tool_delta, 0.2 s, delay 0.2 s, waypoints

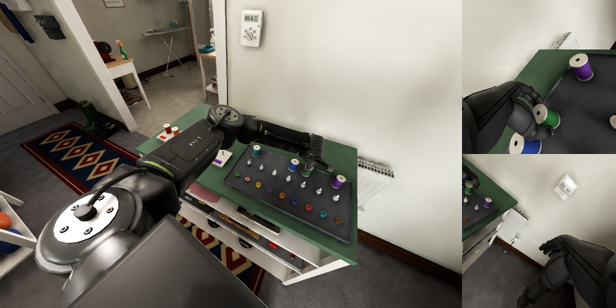R 534 278 -87, 0 100 0, 61 0 79, 81, tips 13 -10 103, 18 89 104, 3 90 105, -11 90 102, -24 88 86. L 332 514 416, 0 100 0, -71 0 -70, 42, tips 13 -12 104, 20 -66 105, 5 -66 105, -8 -34 56, -18 -33 50. Base. Head 38 46. Camera 561, 0 72 70, 100 0 0

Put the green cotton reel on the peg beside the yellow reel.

R500500501500500500500 L500501501500500500489t500494500i500505500m500506500r500500499l501500499 B500500500 E499500
